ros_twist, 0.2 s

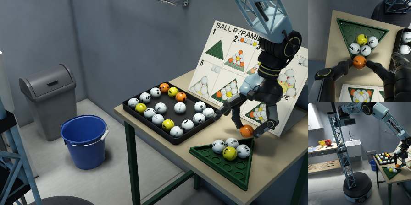R 459 -590 91, -20 10 -97, 9 99 9, 36, tips 0 -31 176, 30 98 175, 0 28 178, -30 95 176. Camera -353 -852 736, 66 51 -56, 59 -80 -3

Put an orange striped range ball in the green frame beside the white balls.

twist: {linear: {x: -0.001, y: 0.005, z: -0.087}, angular: {x: 0.00, y: 0.00, z: 0.00}}
gripper: {position: 0.021}
thumb: {thumb_x: 0.000, thumb_y: 0.000, thumb_z: 0.000}
index: {index_x: 0.000, index_y: 0.000, index_z: 0.000}
middle: {middle_x: 0.000, middle_y: 0.000, middle_z: 0.000}
ring: {ring_x: 0.000, ring_y: 0.000, ring_z: 0.000}
